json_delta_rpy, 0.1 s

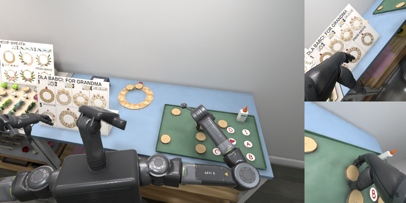R 385 -511 19, 0 0 -100, 68 -73 0, 50, tips 15 13 124, 24 78 125, 7 77 126, -10 42 56, -22 42 51. L 339 308 146, 3 -3 -100, -79 61 -4, 96, tips 15 12 123, 21 -106 124, 4 -106 125, -13 -107 122, -28 -104 102. Base. Camera -246 -168 880, 70 -7 -71, -11 -99 -1

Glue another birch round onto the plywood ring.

{"right": {"position": {"x": 3.4, "y": 2.9, "z": 10.2}, "rotation": {"roll": -0.1, "pitch": -0.2, "yaw": 0.3}, "grip": 0.37}}
